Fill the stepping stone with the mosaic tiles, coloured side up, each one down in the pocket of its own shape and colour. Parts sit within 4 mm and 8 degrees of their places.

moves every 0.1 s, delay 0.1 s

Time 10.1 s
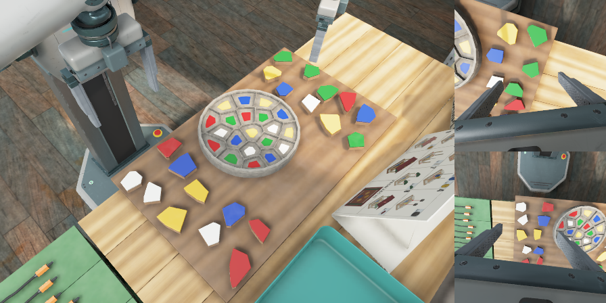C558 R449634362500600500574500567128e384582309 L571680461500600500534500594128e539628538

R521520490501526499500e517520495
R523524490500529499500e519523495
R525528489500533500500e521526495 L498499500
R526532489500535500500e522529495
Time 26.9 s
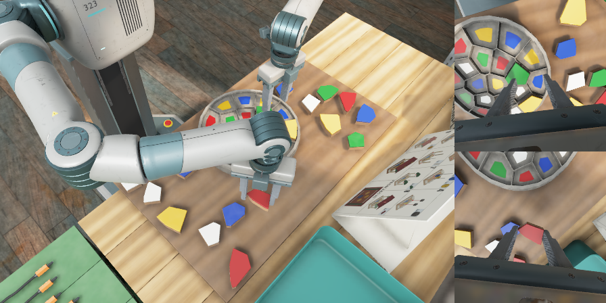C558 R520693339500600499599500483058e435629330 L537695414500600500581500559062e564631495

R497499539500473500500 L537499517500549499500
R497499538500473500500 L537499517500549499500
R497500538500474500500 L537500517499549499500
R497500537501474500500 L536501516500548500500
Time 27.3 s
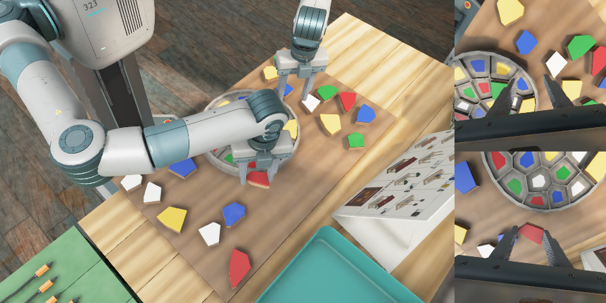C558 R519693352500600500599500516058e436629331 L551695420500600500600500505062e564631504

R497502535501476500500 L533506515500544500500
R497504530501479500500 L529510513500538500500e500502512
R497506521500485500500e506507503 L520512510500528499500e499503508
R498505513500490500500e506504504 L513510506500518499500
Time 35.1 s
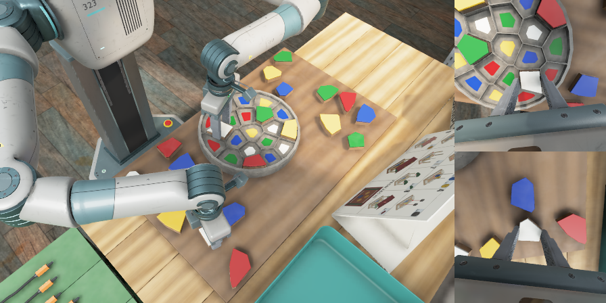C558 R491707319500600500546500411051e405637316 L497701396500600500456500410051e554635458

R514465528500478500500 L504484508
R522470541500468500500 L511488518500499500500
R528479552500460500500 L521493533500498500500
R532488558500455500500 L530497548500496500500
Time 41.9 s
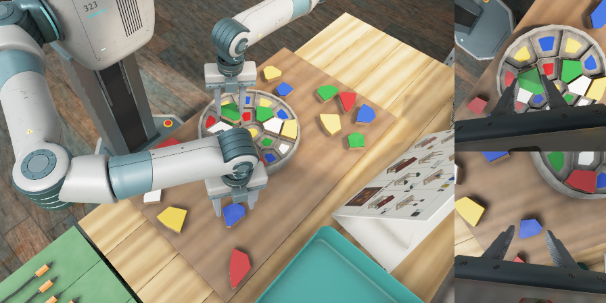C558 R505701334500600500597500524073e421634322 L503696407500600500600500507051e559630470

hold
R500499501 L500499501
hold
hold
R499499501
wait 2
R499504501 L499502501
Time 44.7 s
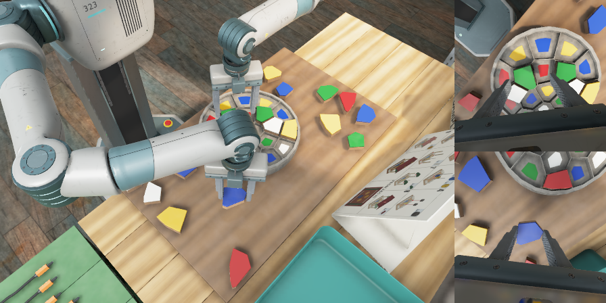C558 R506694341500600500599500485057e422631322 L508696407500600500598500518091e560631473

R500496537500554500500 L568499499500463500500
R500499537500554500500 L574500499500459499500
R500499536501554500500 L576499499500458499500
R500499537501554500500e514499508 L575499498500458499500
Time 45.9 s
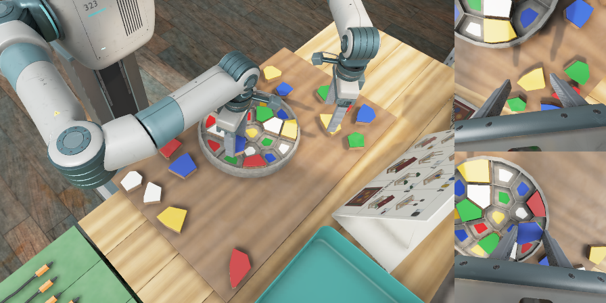C558 R506693378500600500451500413057e435629331 L577699406499600500507500600091e563632490

R499505528501543500500 L503502499
R499506520501531500500
R499505513500520500500 L499499500500500499500
R499503506500510500500
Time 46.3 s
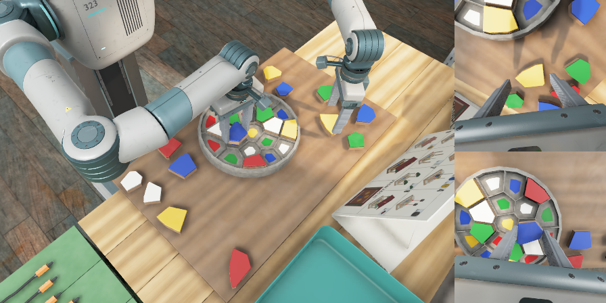C558 R507695388500600500416500445057e440630334 L580700406499600500503500600091e563633489

hold
hold
hold
R498498500500500499500
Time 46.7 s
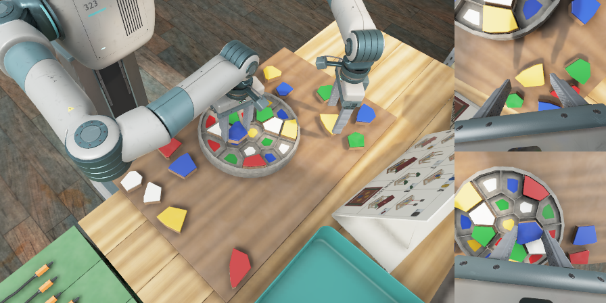C558 R507696389499600500413500450057e441631335 L580700406500600500503500600091e563633489

hold
L498498499
L497498499
hold
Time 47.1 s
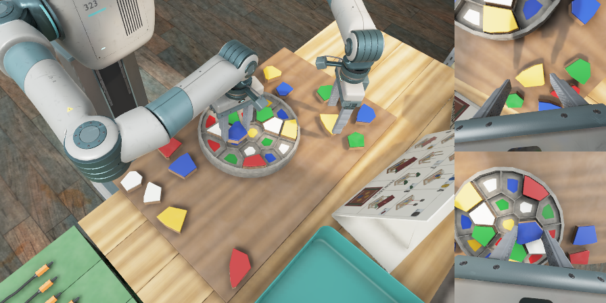C558 R506696389500600500413500450057e441631335 L580700406500600500503500600091e563633489

hold
hold
R499502500500501500500 L499504500
R499506499 L500509500
R499511499 L500516500
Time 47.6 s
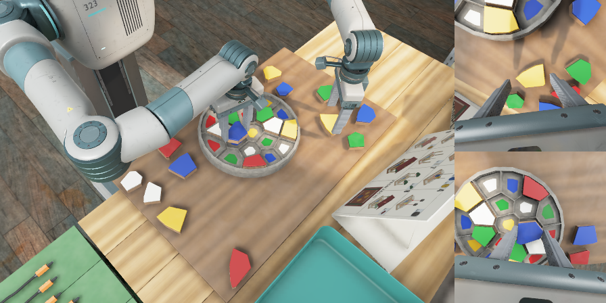C558 R506696388500600500413500451057e441631335 L579701405500600500503500600091e563633489

R499513499500501500500 L500519500
R499513500 L499518500
R498511500 L498513500
L498507500
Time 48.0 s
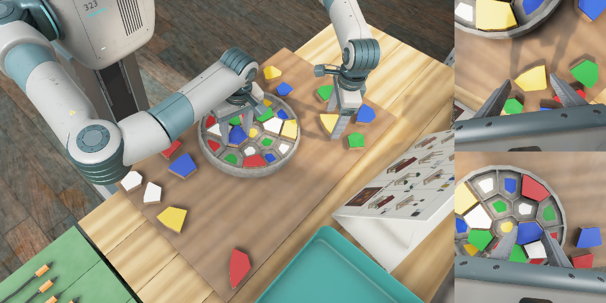C558 R507700388500600500412500452057e441634335 L580707405500600500503500600091e563636489

R498503500500500500510 L498502500500500500460
R499500500500500500504 L499499500500500500460
L499498500500500500460
L499498500500500499490
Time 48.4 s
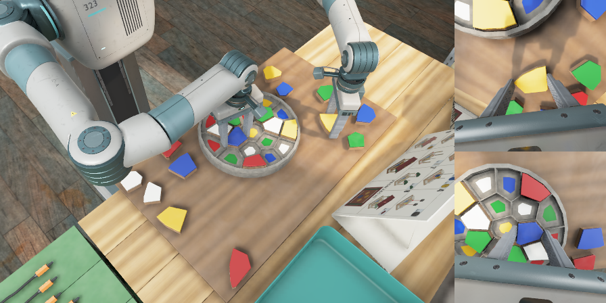C558 R507702388500600500412500452061e441635335 L580709405500600500503500600075e563637489

R499498500 L499498500500500499490
R498495500 L498493500500500500490
R498491500 L498486500e500491497
R498487500 L494476501500501500500
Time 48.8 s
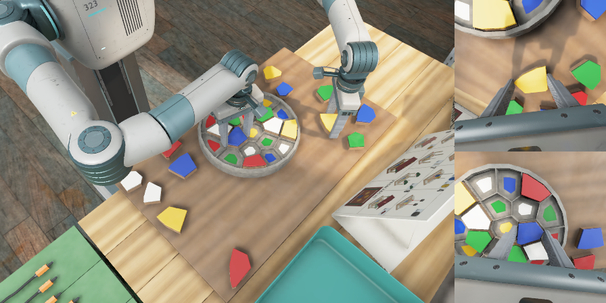C558 R507702388500600500412500452061e441635335 L580708405500600500503500600075e563637489

R498484500500500500497 L488469503500504499500
R495483498500501500500 L474465505500510500500
R490485494500502499500 L460467508500516500500
R479490486500505499500 L445474511500523500500
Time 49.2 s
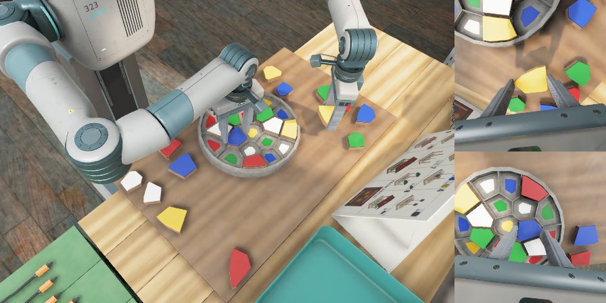C558 R506697388500600500412500452058e441632335 L575698406500600500510500600075e563632490

R468495478500508500500e470496478 L435483513500527500500
R456499469500511500500 L430491513501529501500
R449500463500512500500 L429496514501529501500
R444500460500513500500 L428499514501529501500
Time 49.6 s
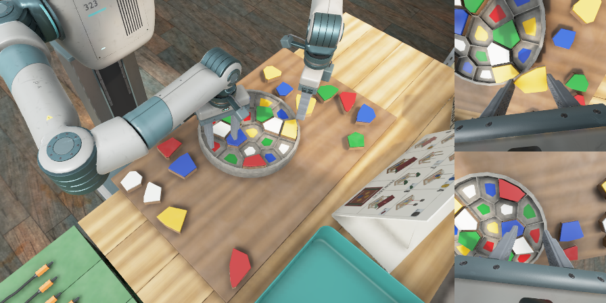C558 R495695380501600500408500461058e431630328 L554693410501600499540500592075e564629495

R443499460500514501500 L428499514501530501500
R442499460500514501500 L428499514501530501500e499499487
R443499460500514501500e434500477 L428499514501530501500
R443501460500514501500e433500481 L428500514500530501500
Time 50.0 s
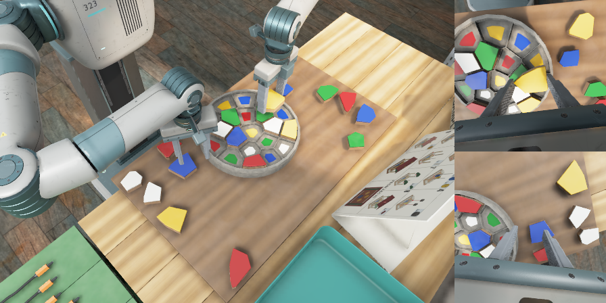C558 R476695366501600500403501476058e410631317 L530693415501600500569500572075e563629493

R444501461500514501500 L428500514500529501500
R448508464500513501500 L434504513501527501500
R456511469500511500500 L443506512501523501500
R468513477500508500500 L459507508501517501500
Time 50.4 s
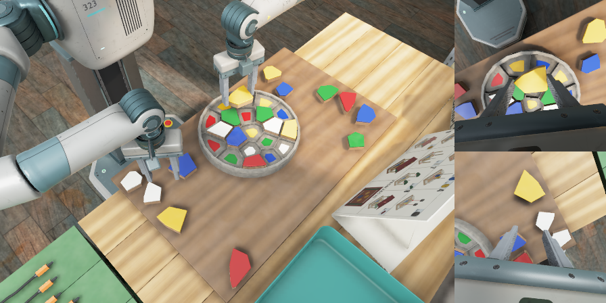C558 R458697353500600500400500492058e386632311 L506694419501600500589499546075e562628484

R480511486 L474506506500511501500
R490507494499502501500 L487503503500506501500
hold
hold
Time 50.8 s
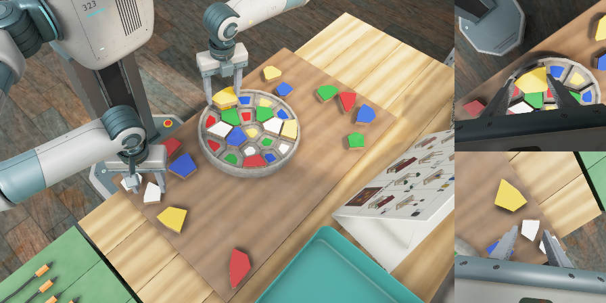C558 R451701347500600500400500498058e374634310 L497696421500600500594500533075e561630477

hold
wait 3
L500500502
hold
L500500502
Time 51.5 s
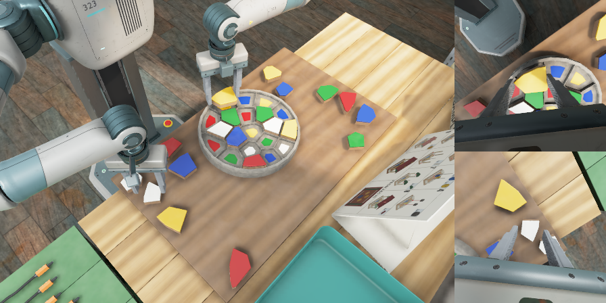C558 R451701347500600500400500498058e375634310 L497696421500600500594500533075e561630477

L500499502
hold
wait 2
R499504502 L499502501
R499509502 L498506500
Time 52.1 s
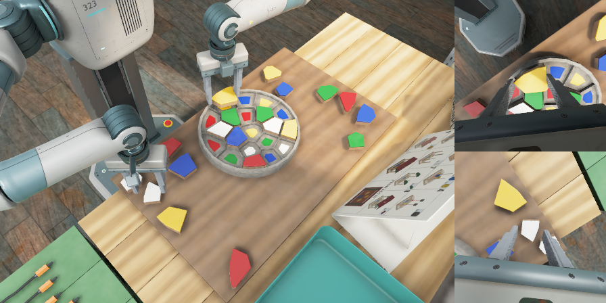C558 R451701347500600500400500498058e375634310 L498696421500600500594500533075e561630477

R499516502 L498511500
R500518501 L498513500
R500518501 L499513501
R500513501 L499511501
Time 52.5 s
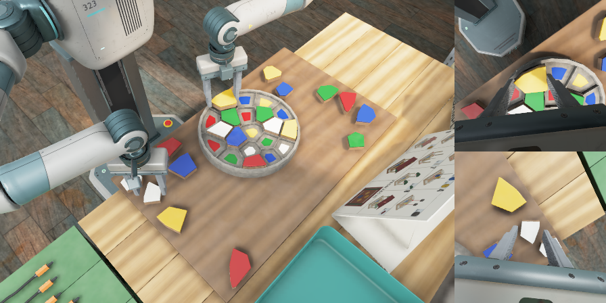C558 R451705347500600500400500498058e375637310 L497699421500600500594500533075e561632477

L500507501
R499502501500500500460 L500503501500500500510
R499500501500500500460 L500500501500500500505
R499500501500500500460
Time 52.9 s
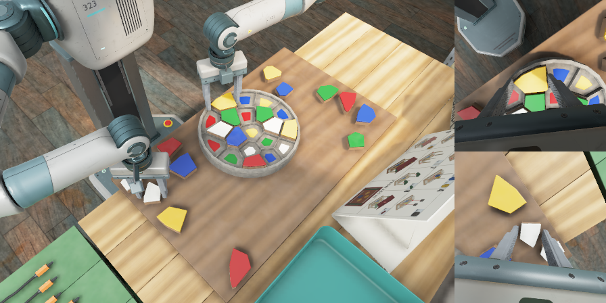C558 R451709347500600500400500498043e375639310 L497702421500600500594500533085e561635477

R499500501500500500490
R499499501500500500490
R499494501500500500490 L499496501
R500487501 L499492501
R504477502500497500500e505487499 L499486501
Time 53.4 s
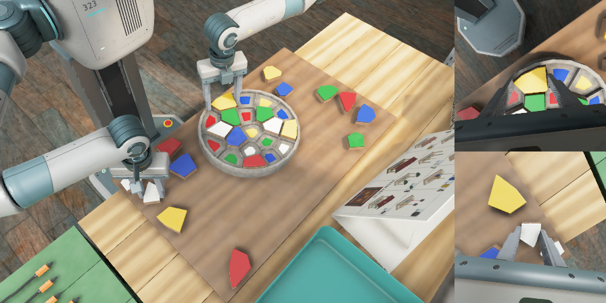C558 R451709348500600500400500498043e375639310 L497703421500600500594500533080e561635477

R510470505500492500500e512482499 L500483501500500499496
R523466510500480500500e528479500 L502483503
R537467515500469500500 L505486506500501500500
R551475521500457500500 L512491513
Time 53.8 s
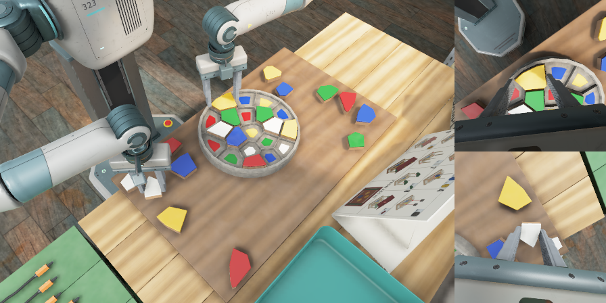C558 R454700349500600500401500489043e378633310 L497698421500600500594499533076e561631476

R561483525500450500500 L520495519500502501500
R565492527500446500500 L527499526500503500500
R567496527500444499500 L531500530500504500500
R566498527500444499500 L534499532500504500500
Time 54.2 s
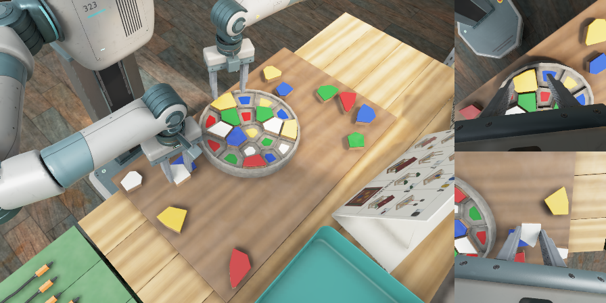C558 R473693356499600500421499438043e400630314 L503695426500600500595500531076e563630486

R566499527500444498500e565500527 L534499533500504500500
R566499527500444499500e563498531 L535499533500504500500
R566499526500443499500 L534499533500504499500
R566500526500443499500 L534500533500504499500
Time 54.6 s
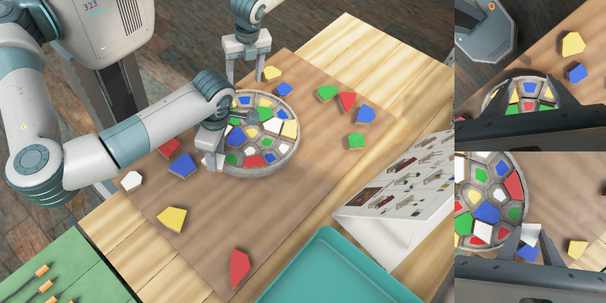C558 R496693365499600500476500403043e423630323 L515695437500600500596500526076e564631506

R566499526500443498500 L534499533500504499500
R566500525500444498500 L534500533500504500500
R565501524500445498500 L534501532500504500500
R559503522500449499500 L531505529500504500500e488500544
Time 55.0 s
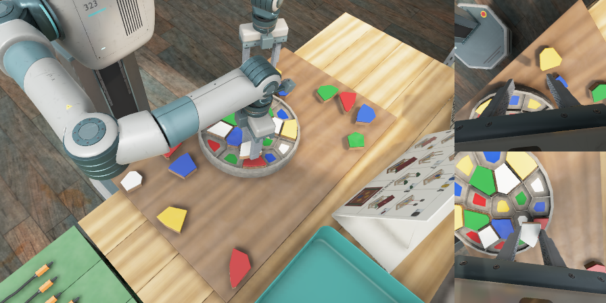C558 R519693375499600500543501410043e443629337 L527696449500600500598500521076e561631526

R551505519500455499500 L527509525500503499500
R536506513500468499500 L518511518500502499500
R523506508500479498500 L511509511
L504506505
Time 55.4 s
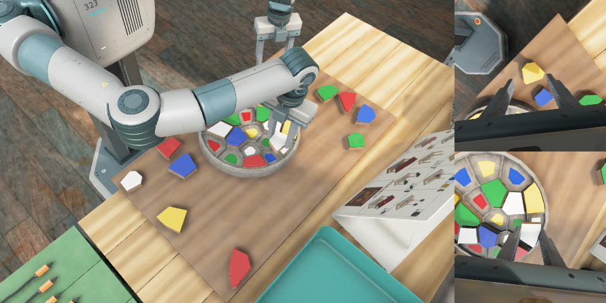C558 R538695382499600500584501445043e458630353 L538699458500600499598500517076e557632540

R503501500
hold
L499499500500501500500
R498499500499500500500
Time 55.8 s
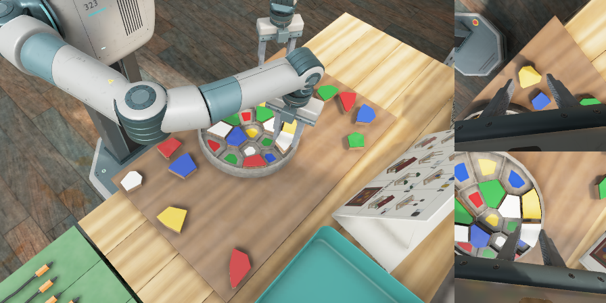C558 R541696383500600500588500453043e460630355 L539700459500600500599500517076e556633542

hold
hold
hold
hold
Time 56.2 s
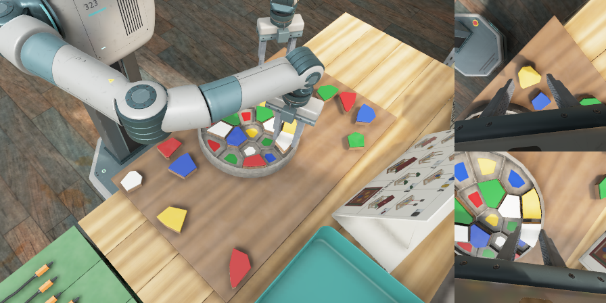C558 R541696383500600500588500453043e460630355 L539700459500600500599500516076e556633542

L498498499
R498498499
L497498499
hold
hold
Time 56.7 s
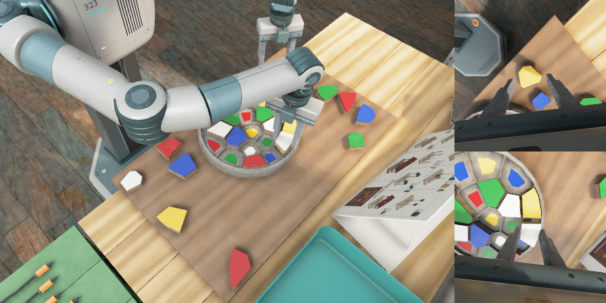C558 R541696382500600500588500453043e460630355 L539700459500600500599500516076e556633542

hold
R500500501 L500501500
R501502502500499500500 L500505501
R501505502 L500509501
R500508501 L499513501
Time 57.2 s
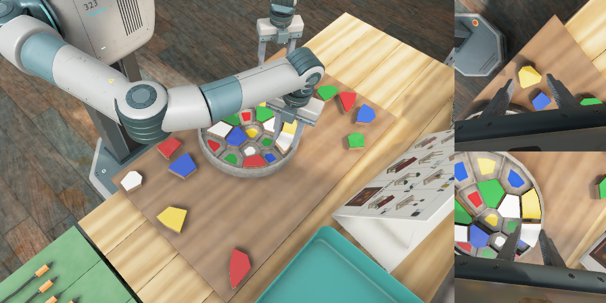C558 R541696383500600500588500453043e460630356 L539701459500600500599500516076e556633542

R499510500 L498515500
R498512500 L498515500
R498511500 L498512500
R498509500 L499509500
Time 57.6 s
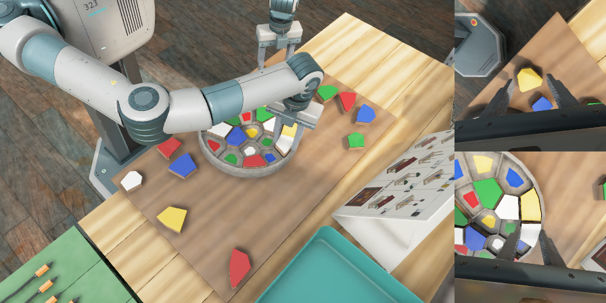C558 R541700383500600500588500453043e460633356 L539706459500600500599500516076e556635542

R498505500 L499505500
R498502500500500500510 L499502500500499500460
R498500500500500500505 L498500500500499500460
L499499500500500500460
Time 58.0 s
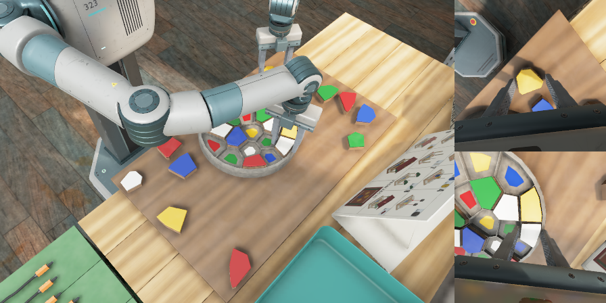C558 R541702383500600500588500453053e460634356 L539709459500600500599500517059e556636542

R499499501 L499499500500500500490
L499498500500500500490
R499496501 L498493500500500499490
R499492500 L498487500
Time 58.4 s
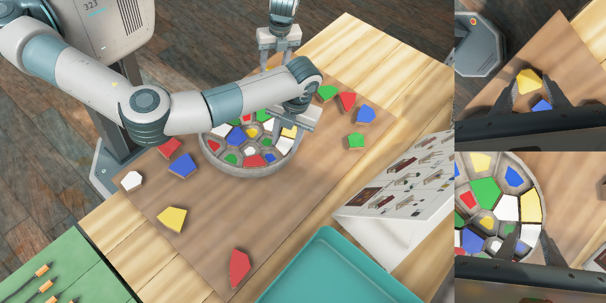C558 R541702383500600500588500453048e460634356 L539709459500600500599500517059e556636542

R498486500 L497477497500502500500
R497483499501500499539 L496470492500505500500
R494483497 L494466483500511500500
R488486493500499500500 L491468473501517500500
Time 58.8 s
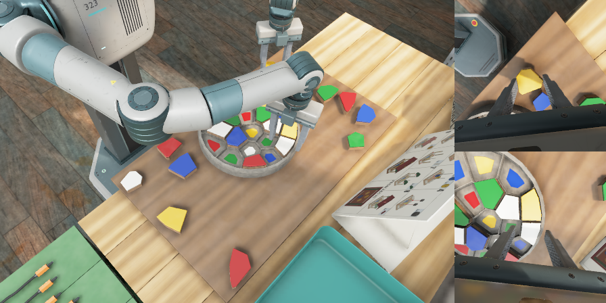C558 R541698383500600500589500453083e460632356 L538701458500600500599500514059e557634541

R476490484500498500500 L487475464501523500500
R463495475500497500500 L485484457500528500500
R449498465500496500500 L484491454500531500500
R439499460500495500500 L483496452499531500500
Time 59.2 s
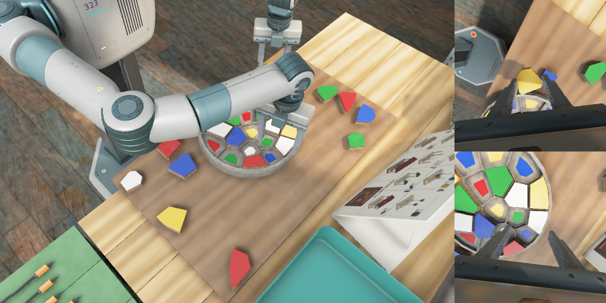C558 R533696377501600500590499456087e455630348 L535694446500600500599500486059e561631527

R434499458500494501500 L483498452500531500500
R432499457501494501500 L483499453499531500500
R433499457501494501500 L484499453499532500500
R433499456500494501500 L484499453499531500500
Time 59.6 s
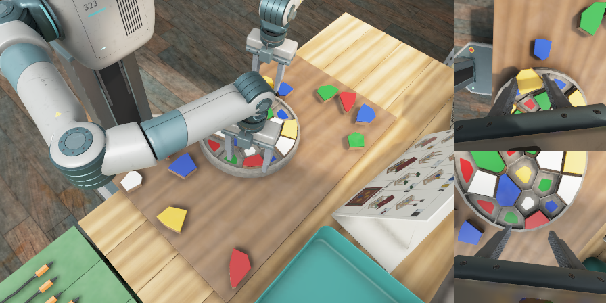C558 R512695362501600500592499462087e436631331 L529693429500600500587501450059e564631508

R433499456500494501500e459502476 L484499453500531499500e497493446
R432500456500494501500e432502470 L484499453500531499500e495493447
R432501456501494500500e429501474 L484499453499532499500e492493448
R432503456501494500500e425502477 L484500454499531500500
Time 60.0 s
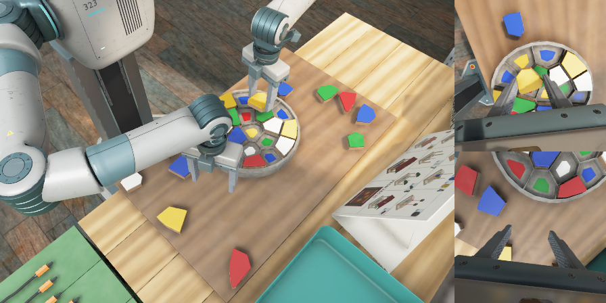C558 R489696347500600500595500469087e413631318 L525693413500600501562500422059e563630490

R439506460500495500500 L485502458499528500500
R448510466500495501500 L487504464500524500500
R463512476 L491505474500518500500
R476510486500498501500 L494504484499511500500
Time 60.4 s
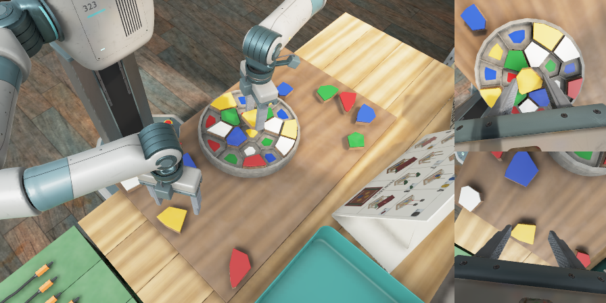C558 R469698333501600500597499475087e388632311 L520694398500600501533501406059e560630474

R488506494 L498503493499506500500
hold
L500499501
hold
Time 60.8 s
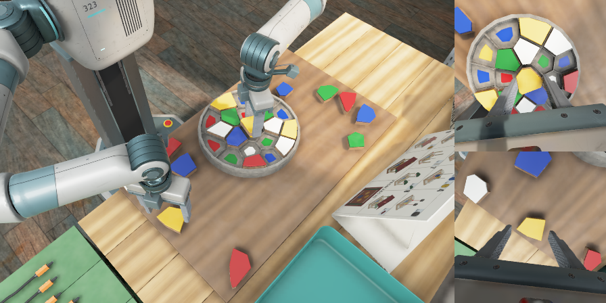C558 R465701330500600500597500476087e382634311 L519696395500600500526500403059e559631470

hold
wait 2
R501499502 L500499503
L501499503
R501499502
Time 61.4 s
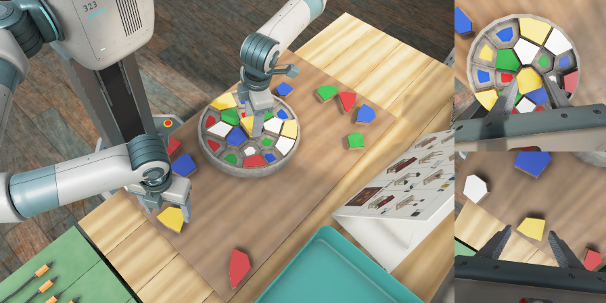C558 R465701330500600500597500476087e382634311 L519696395500600500526500403059e559631470

hold
hold
hold
R499504501 L499502500
R498509501 L499506499
